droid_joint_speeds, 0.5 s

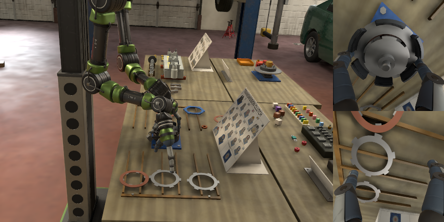R joints 29 -17 107 -29 -61 -131, 343 -420 892, 0 0 -100, -35 94 0, 126, tips 0 -78 144, 12 88 140, -12 104 128. L joints -60 10 79 -41 -92 -89, 360 -120 892, 0 3 -100, 85 53 1, 126, tips 0 68 146, 12 -78 143, -12 -104 128. Torso joints 781. Base. Camera 293 -1649 1650, 3 92 -40, 100 -1 5

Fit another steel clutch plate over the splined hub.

[0.00, 0.00, 0.00, 0.00, 0.00, 0.00, 0.00, 0.000, 0.000, 0.000, 0.000, 0.000, 0.000, 0.000, 0.000, 0.000, 0.00, 0.00, -0.01, 0.00, 0.00, 0.00, 0.00, 0.000, 0.000, 0.000, 0.000, 0.000, 0.000, 0.000, 0.000, 0.000, 0.000, 0.000, 0.000, 0.000]
